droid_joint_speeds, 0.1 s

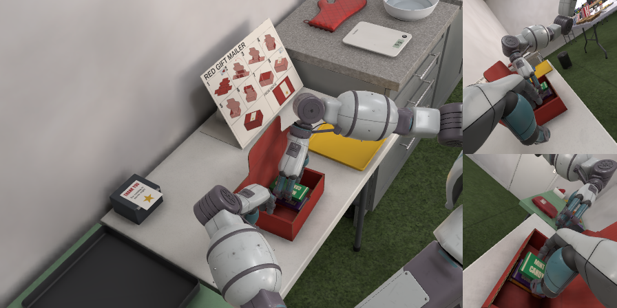R joints 40 24 -34 96 64 -81 -59, 611 -36 88, 8 1 -100, -7 100 0, 50, tips 21 23 153, 29 93 154, 6 93 154. L joints 42 44 -36 100 90 -70 -58, 597 158 144, 1 -17 -98, -6 98 -17, 59, tips 21 -18 153, 30 -98 154, 6 -98 155. Torso joints 540. Base. Camera 22 942 1338, 46 -55 -69, -81 -58 -8

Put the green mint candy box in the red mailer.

[-0.04, -0.04, -0.04, -0.18, -0.02, 0.12, -0.14, 0.71, 0.000, 0.000, 0.000, 0.000, 0.000, 0.000, 0.000, 0.000, 0.000, 0.00, 0.00, 0.00, -0.01, 0.00, 0.00, -0.01, 0.50, 0.000, 0.000, 0.000, 0.000, 0.000, 0.000, 0.000, 0.000, 0.000, 0.000, 0.000, 0.000, 0.00]
